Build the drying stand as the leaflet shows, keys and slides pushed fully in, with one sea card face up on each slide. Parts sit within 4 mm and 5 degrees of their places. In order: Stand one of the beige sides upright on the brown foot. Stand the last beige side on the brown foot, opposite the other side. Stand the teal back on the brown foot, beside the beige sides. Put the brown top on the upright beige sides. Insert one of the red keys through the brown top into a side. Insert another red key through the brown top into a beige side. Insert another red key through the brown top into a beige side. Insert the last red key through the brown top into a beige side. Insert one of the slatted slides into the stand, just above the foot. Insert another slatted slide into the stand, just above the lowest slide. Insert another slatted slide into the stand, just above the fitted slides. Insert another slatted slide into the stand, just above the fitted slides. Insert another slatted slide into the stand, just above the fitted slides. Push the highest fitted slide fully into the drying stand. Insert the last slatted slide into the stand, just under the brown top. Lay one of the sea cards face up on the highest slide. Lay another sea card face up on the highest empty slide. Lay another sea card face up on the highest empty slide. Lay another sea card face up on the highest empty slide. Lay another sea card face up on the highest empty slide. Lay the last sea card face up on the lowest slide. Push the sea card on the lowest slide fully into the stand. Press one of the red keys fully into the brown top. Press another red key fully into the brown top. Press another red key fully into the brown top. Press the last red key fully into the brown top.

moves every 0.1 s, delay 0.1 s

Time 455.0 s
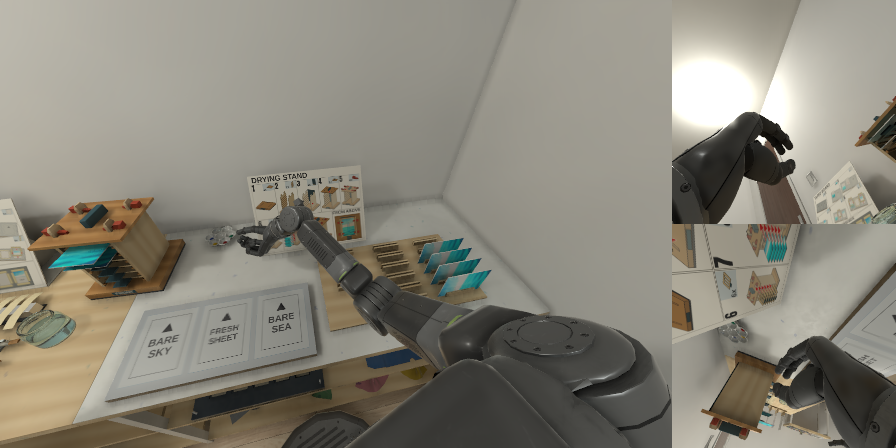C543 R426627374401500515499600494012t515533624i523560626m506560625r490540566l478540559e521617312 L330619262436500577488599490013t515467624i524439626m506439625r490460566l478461560e421633187 E471542

hold
hold
hold
hold
hold
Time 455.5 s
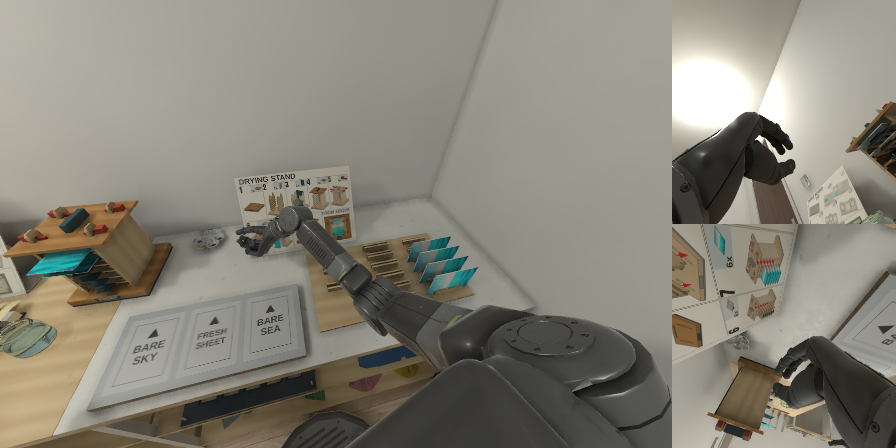C542 R426627374401501515500600494012t515533624i523560626m506560625r490540566l478540559e527617312 L331620262436500577488599490013t515467624i524439626m506439625r490460566l478461560e425633189 E471542

hold
hold
hold
hold
hold
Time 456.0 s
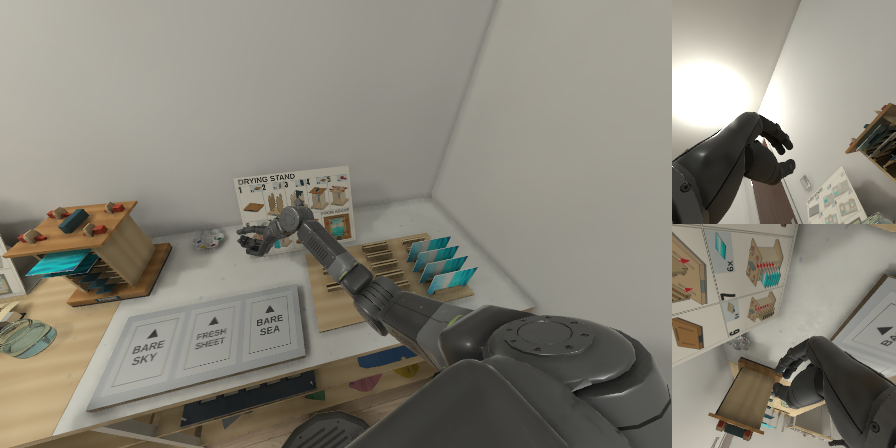C543 R426627374401501515500600494012t515533624i523560626m506560625r490540566l478540559e526617312 L331620262436500577488599490013t515467624i524439626m506439625r490460566l478461560e424633188 E471542

hold
hold
hold
hold
hold
R510498501502498499500t500494500i500506500m500506500
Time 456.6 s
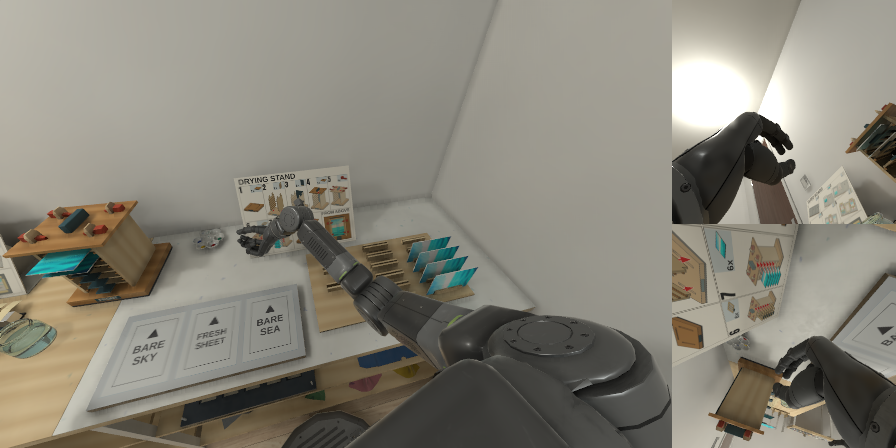C543 R426627374401500515500600494012t515533624i523560626m506560625r490540566l478540559e526617312 L331620262436500577488599490013t515467624i524439626m506439625r490460566l478461560e424633188 E471542

R521496502504495497500t500491500i500509500m500509500
R536495503507492495500e530499511
R545493503509489493500e538497513
R554493503510487492500e543496512
R557493502511486492500
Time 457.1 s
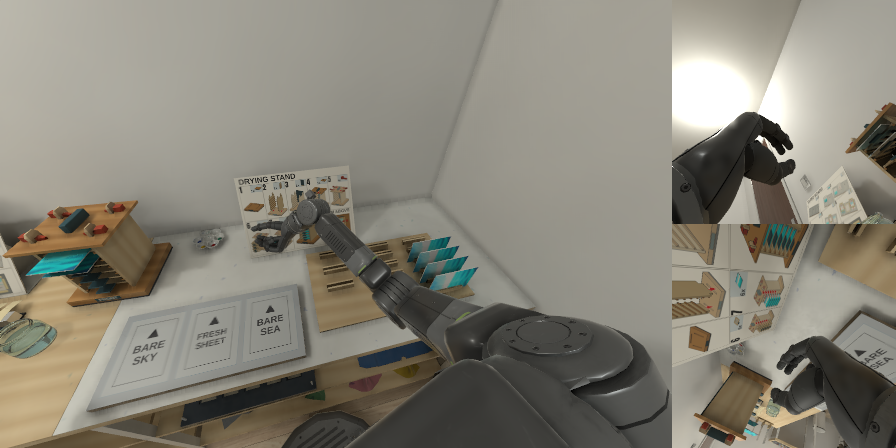C543 R444626375400509501509599507029t515525624i523569626m506569625r490540566l478540559e541617317 L331620262436500577488599490013t515467624i524439626m506439625r490460566l478461560e424633188 E471542

R558495501512486491500
R557495500512486491500
R558495500512487491500
R558496500512487491500
R558497500512486491500
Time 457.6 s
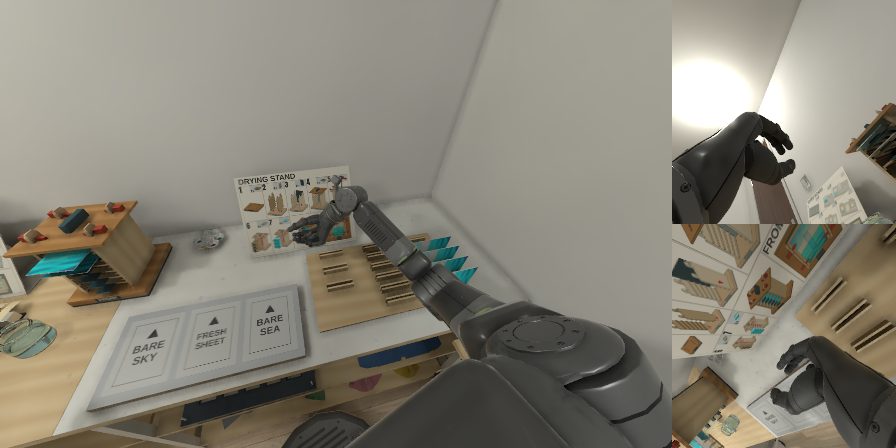C543 R471624375405525484520594529030t515525624i523569626m506569625r490540566l478540559e558614318 L331620262436500577488599490013t515467624i524439626m506439625r490460566l478461560e424633188 E471542

R557498500512486491500
R557498500513487491500
R556499500512487491500
R556499500512487491500
R555500501512487491500
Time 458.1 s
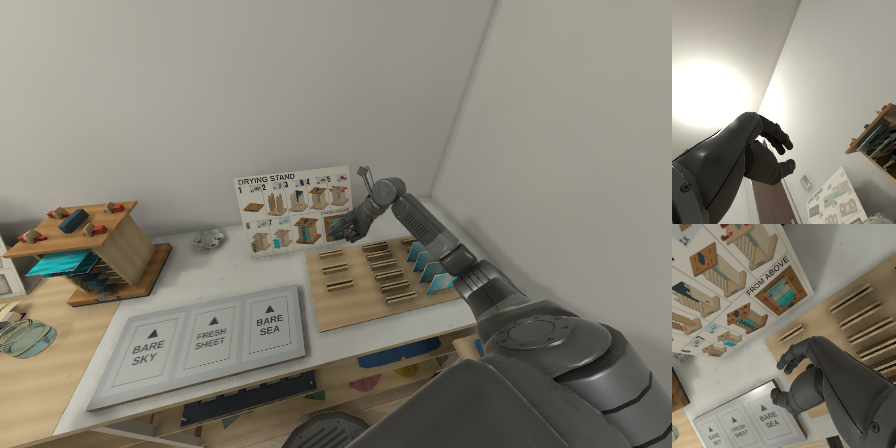C543 R500624375416545470524581554030t515525624i523569626m506569625r490540566l478540559e580608316 L331620262436500577488599490013t515467624i524439626m506439625r490460566l478461560e424633188 E471542

R554500501512487491500
R553501502512487490500
R552501503512488490500
R552501503512488490500
R551502504512487490500
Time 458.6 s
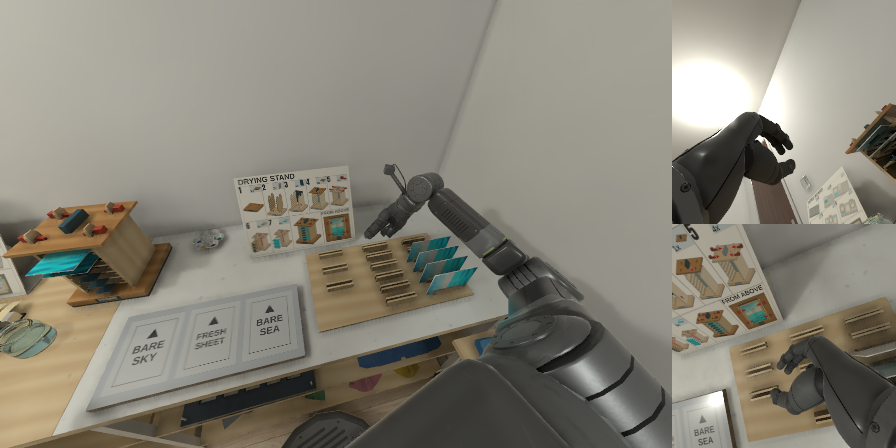C543 R532626376434567465521561577030t515525624i523569626m506569625r490540566l478540559e601596309 L331619262436500577488599490013t515467624i524439626m506439625r490460566l478461560e423633188 E471542

R549502505512487490500
R548503506512488490500
R547503506512488490500
R545503506512487489500
R544503507512487489500
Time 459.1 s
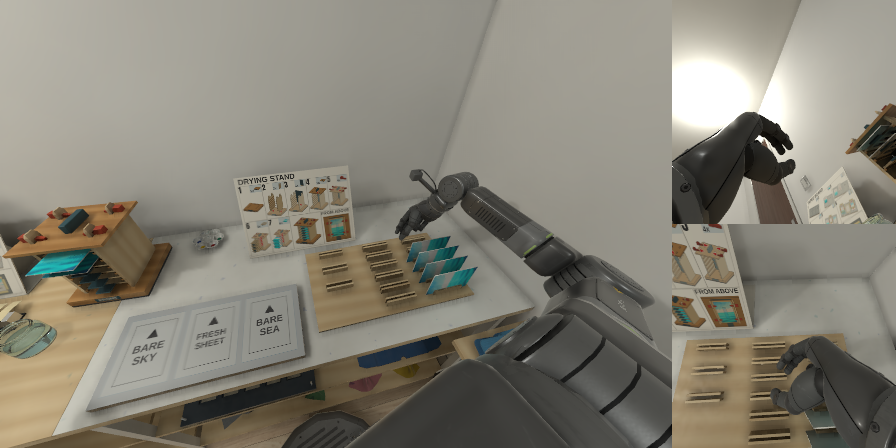C542 R555628379453582468512542590030t515525624i523569626m506569625r490540566l478540559e610588303 L330619262436500577488599490013t515467624i524439626m506439625r490460566l478461560e423633188 E471542

R543503508512488489500
R541503509512488489500
R540504509512488489500
R538504509511488489500
R536504509511488489500
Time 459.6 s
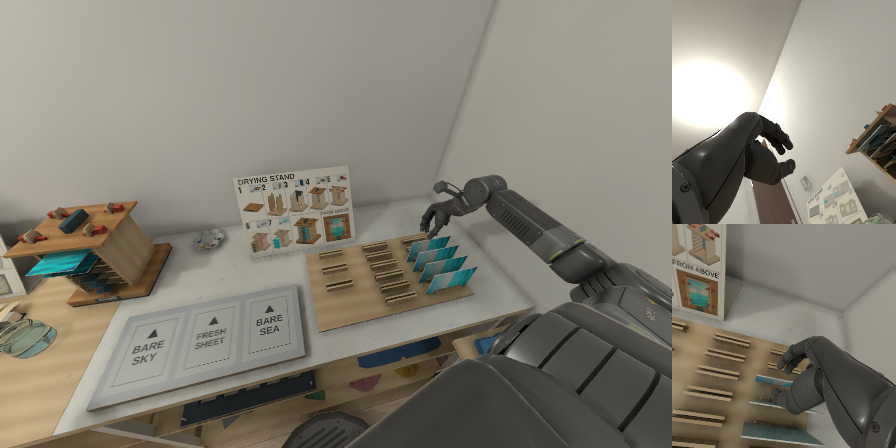C542 R578631384476595480497520598030t515525624i523569626m506569625r490540566l478540559e615585296 L330619262436500577488599490013t515467624i524439626m506439625r490460566l478461560e423633188 E471542

R534504509512488489500
R531505509512489489500
R527504508511490490500
R520502507508492492500
R513502504505495494500
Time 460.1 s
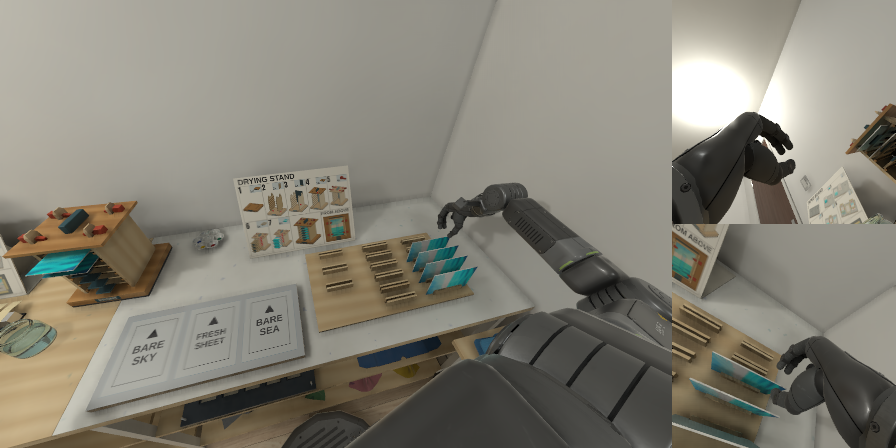C542 R595633389496600496479503598030t515525624i523569626m506569625r490540566l478540559e616588292 L330619262436500577488599490013t515467624i524439626m506439625r490460566l478461560e423633188 E471542

R506500503503497496500
Re502497499
hold
hold
hold
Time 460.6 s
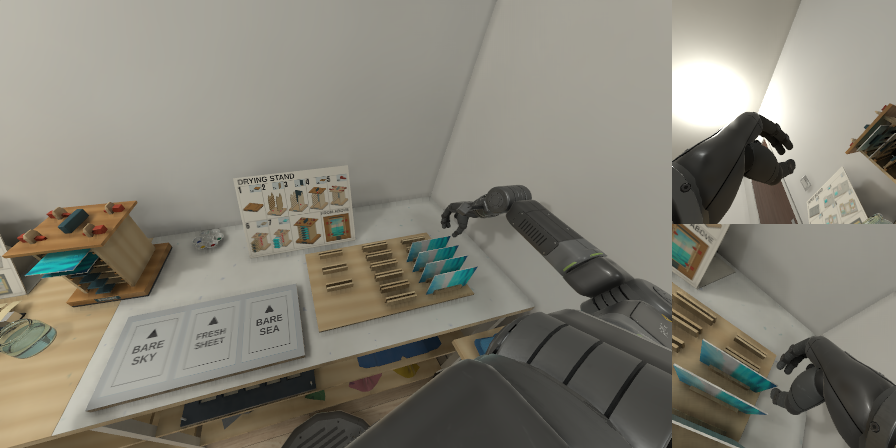C542 R598634390500600500476500597030t515525624i523569626m506569625r490540566l478540559e617587291 L330619262436500577488599490013t515467624i524439626m506439625r490460566l478461560e423633188 E471542

hold
hold
hold
R498499500
R497500500
R496500501
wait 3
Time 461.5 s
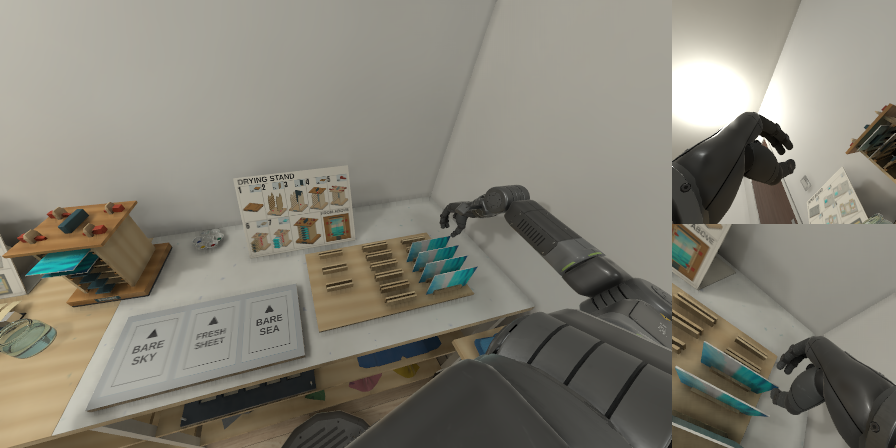C542 R597634390500600500476500597030t515525624i523569626m506569625r490540566l478540559e617587291 L330619262436500577488599490013t515467624i524439626m506439625r490460566l478461560e423633188 E471542

R499503500t500503500i500496500m500497500
R499509500500501501500t500505500i500494500m500496500
R499516500i500494500m500496500
R499520500t500504500i500494500m500496500
R499518500t500504500i500494500m500496500
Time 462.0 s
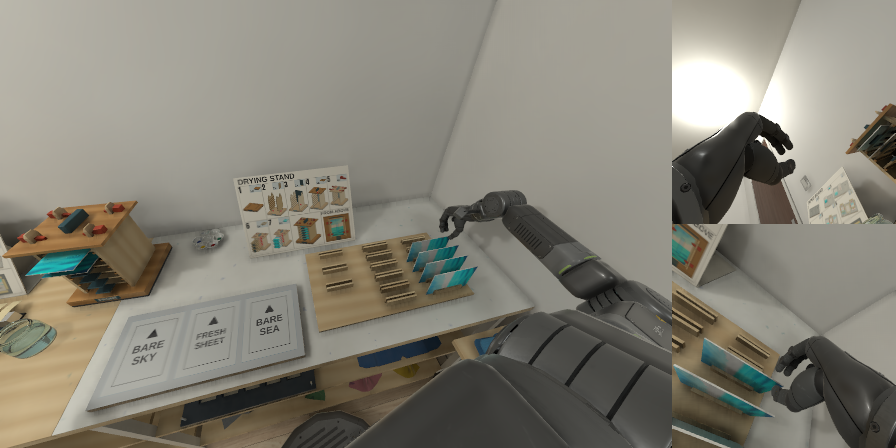C542 R597639390499600500476500597021t515529624i523563626m506566625r490540566l478540559e616589291 L330619262436500577488599490013t515467624i524439626m506439625r490460566l478461560e423633188 E471542

R498513500i500494499m500496500
R498506500t500503500i500494499m500496500
Rt500504500i500494500m500496500
R499499501m500496500
Rt499504500i500496500m500495500
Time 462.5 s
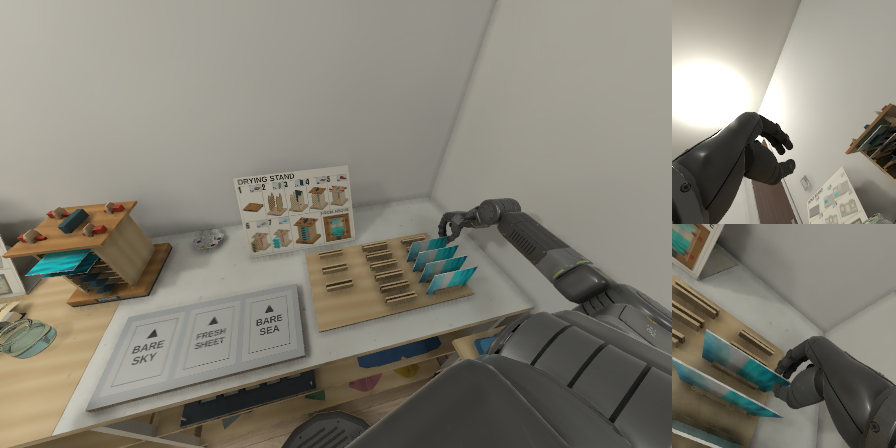C542 R597643390499600500476500597007t516535624i524554626m506559625r490540566l478540559e615591291 L330619262436500577488599490013t515467624i524439626m506439625r490460566l478461560e423633188 E471542

Rt499504500i500496500m500495500
Rt500504500m500495500
Rt500505500m500495500
Rt500503499i499496498m500500499
Rt501508497i498494497m500498498r500501498l501500499
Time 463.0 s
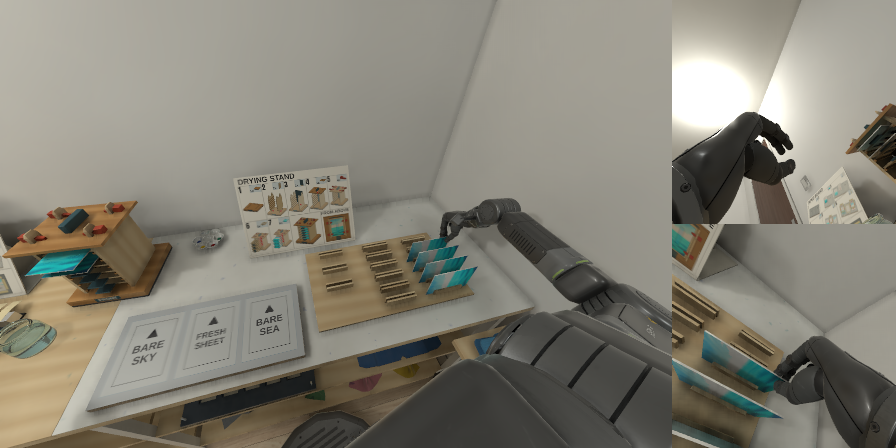C542 R597643390499600500477500597000t515538625i524552626m506553625r490540566l478540559e615591291 L330619262436500577488599490013t515467624i524439626m506439625r490460566l478461560e423633188 E471542

Rt501513495i498492497m500496497r500500497l501500497
Rt501514495i498492497
Ri498491497r500500497
R499497500m499496498r500500497l500500498
R499490500l500500498
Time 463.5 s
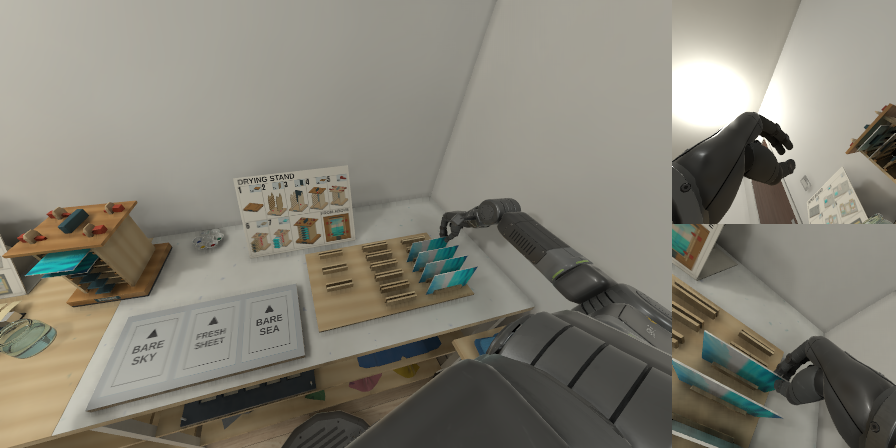C542 R597643390499600500477500597000t515539624i524551626m507552624r490540563l479540556e615591291 L330619262436500577488599490013t515467624i524439626m506439625r490460566l478461560e423633188 E471542

R499481500r500500497l500501498
R499472500
R498468500r500501497l501501498
R495475499499500501500
R491485498498501502500t502513495m500495498r500501497l500501498
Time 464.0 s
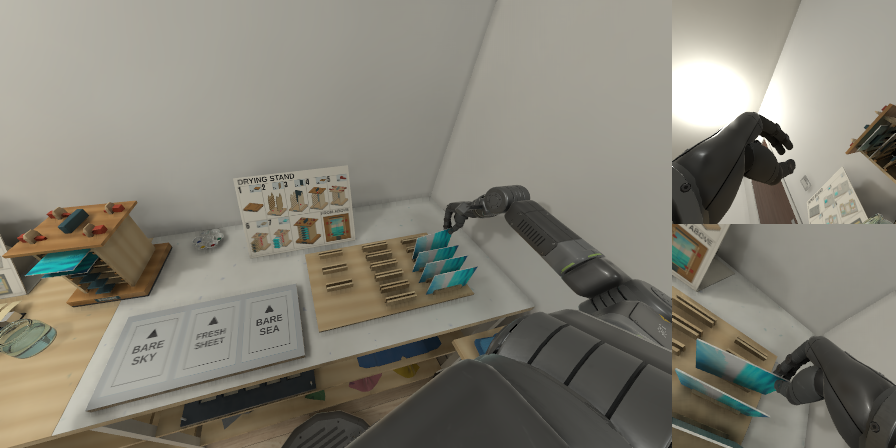C542 R596631390499600500477500597000t515539624i524550626m506553624r490541559l479541553e617587291 L330619262436500577488599490013t515467624i524439626m506439625r490460566l478461560e423633188 E471542

R482494496497504504500
R471497493495506506500
R460500489493509508500r500501499l500500499e499497504
R452501487491511510500
R448501485491512511500
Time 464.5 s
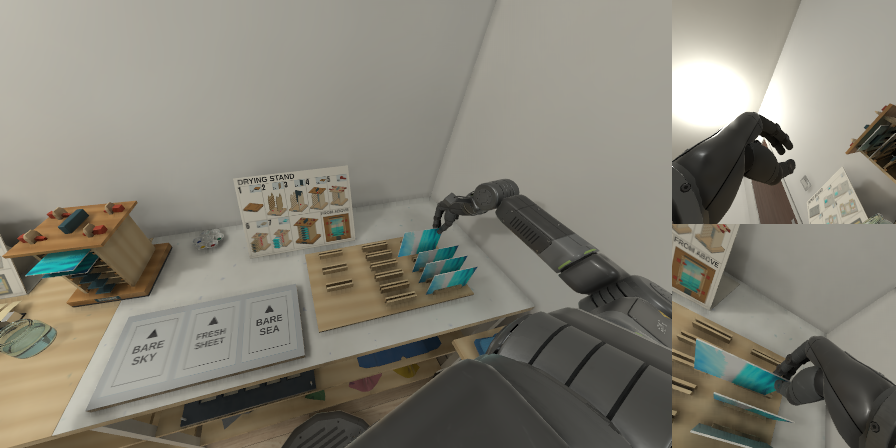C542 R580630385487599491488508599000t515539624i524550626m506553624r490542556l478542551e617587293 L330619262436500577488599490013t515467624i524439626m506439625r490460566l478461560e423633188 E471542

R446501484490512512500r499502499
R447501484490512512500
R447501485490512512500
R450501486490511511500
R454501487490510509500
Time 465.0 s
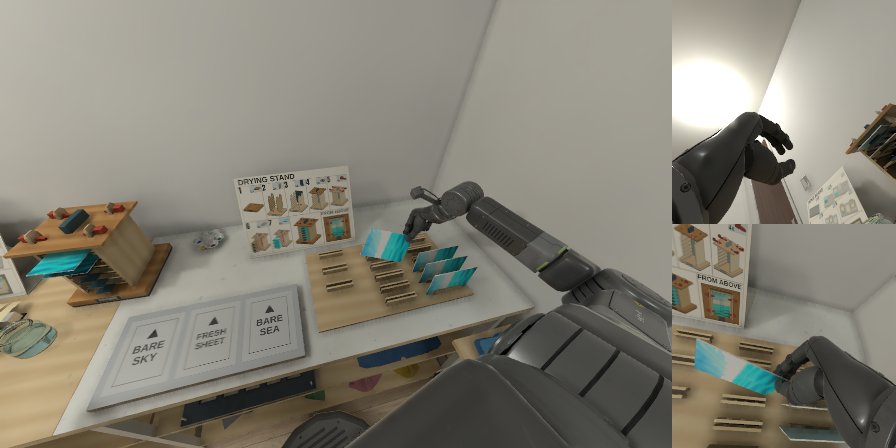C542 R555631377466592480505522597000t515539624i524550626m506553624r490543556l478542551e614589296 L330620262436500577488599490013t515467624i524439626m506439625r490460566l478461560e423633188 E471542

R464501490492508507500
R474501493494506505500
R487500496496503503500
R495499498
hold
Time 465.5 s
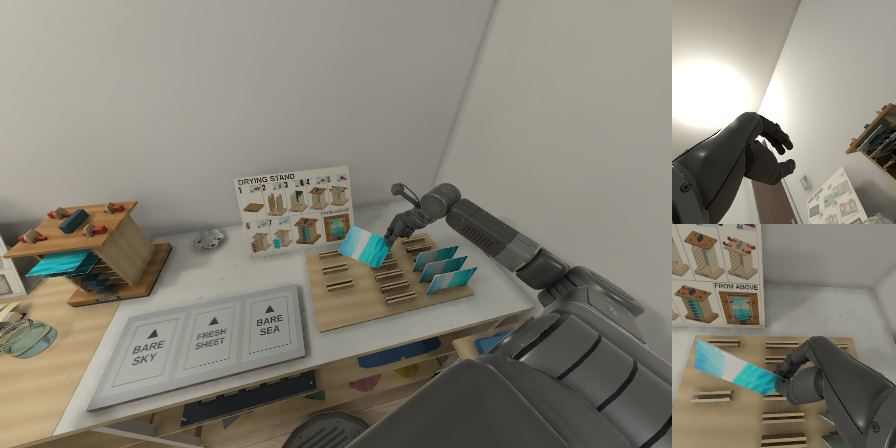C542 R541632373456586474512534593000t515539624i524550626m506553624r490543556l478542551e609593301 L331620262436500577488599490013t515467624i524439626m506439625r490460566l478461560e423633188 E471542

hold
hold
hold
R500500501
R501500501t503513496i497492497m499494497
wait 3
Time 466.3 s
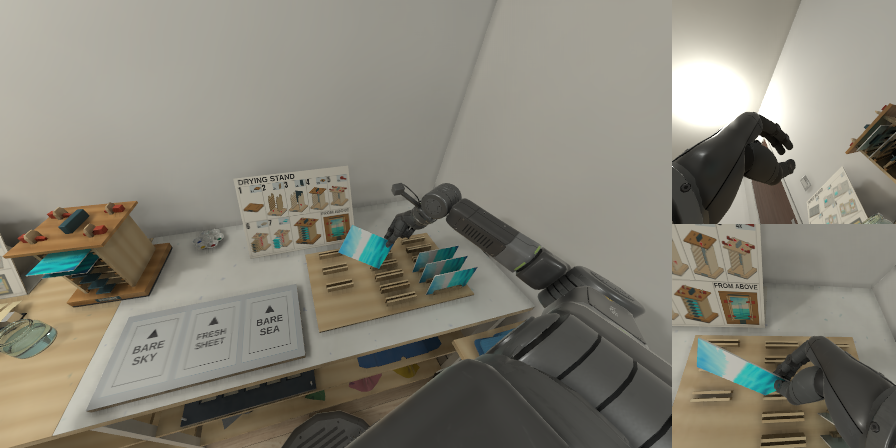C542 R542632373456586474512534593000t515539624i524550626m506552624r490543556l478542551e609593301 L330620262436500577488599490013t515467624i524439626m506439625r490460566l478461560e423633188 E471542

hold
B503507505
B508519515
B513533526
B517544535
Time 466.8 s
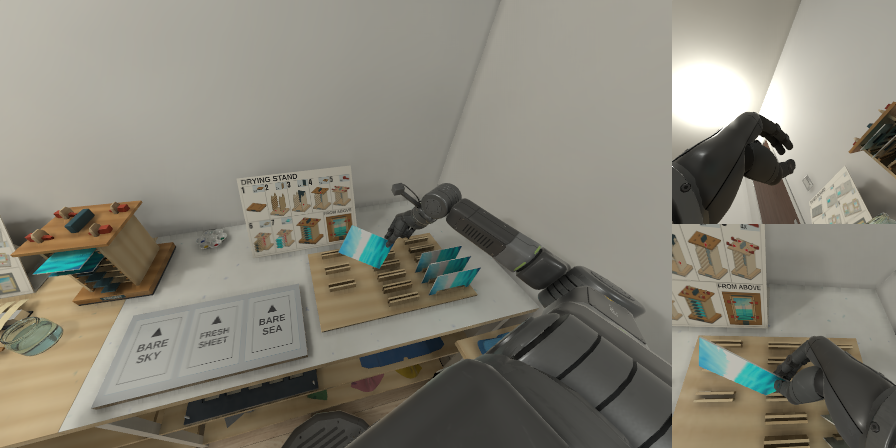C543 R540632373455586474512534593000t515539624i524550626m505552624r490543556l478542551e603593302 L329618262436499577487599490013t515467624i524439626m506439625r490460566l478461560e418633187 E471542

B520553541
B522558544
B523559545
B521556543
B518549538
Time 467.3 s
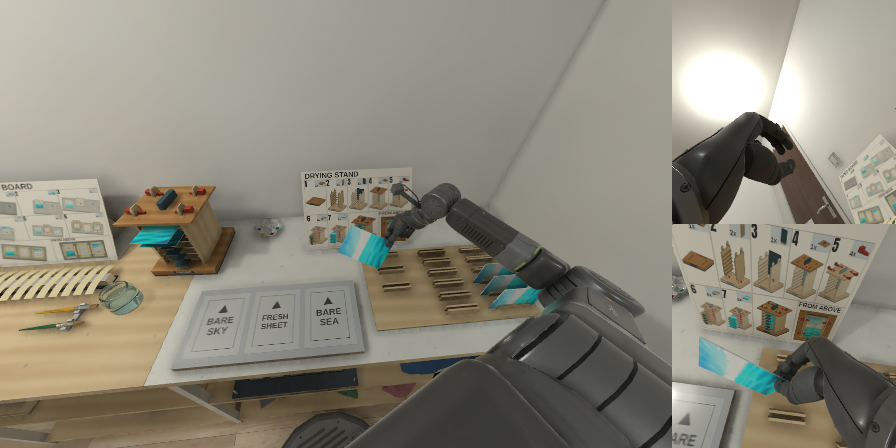C543 R542631373456586474512534593000t515539624i524550626m505552624r490543556l478542551e610593301 L330620262436500577488599490013t515467624i524439626m506439625r490460566l478461560e424633188 E471542

B515540531
B511527521
B505513511
hold
hold
